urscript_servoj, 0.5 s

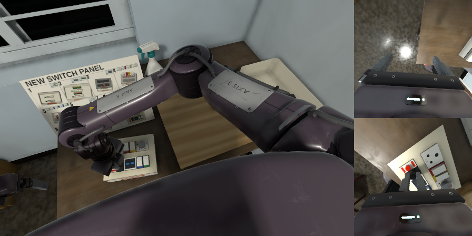R joints 77 -12 -104 80 -76 -11 131, 339 132 86, 1 0 -100, 79 -62 1, 17. L joints 92 92 -112 115 -72 -8 112, 332 422 126, 0 0 -100, 0 -100 0, 110. Torso joints 747. Base. Head -20 60. Camera 117 -19 701, 47 -17 -87, -34 -94 0
servoj([1.3511, -0.2033, -1.8230, 1.4043, -1.3338, -0.1874, 2.2798]) # right
rq_move(215) # right
servoj([1.6083, 1.6009, -1.9517, 2.0115, -1.2578, -0.1459, 1.9585]) # left
rq_move(0) # left
set_torso([0.747])
set_base([0.000, 0.000, 0.0000])
set_head([-0.3482, 1.0487])

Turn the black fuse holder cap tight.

servoj([1.3628, -0.2016, -1.8344, 1.4104, -1.3202, -0.1682, 2.3403]) # right
rq_move(193) # right
servoj([1.6101, 1.6025, -1.9500, 2.0139, -1.2613, -0.1455, 1.9597]) # left
set_base([0.000, 0.000, -0.0001])
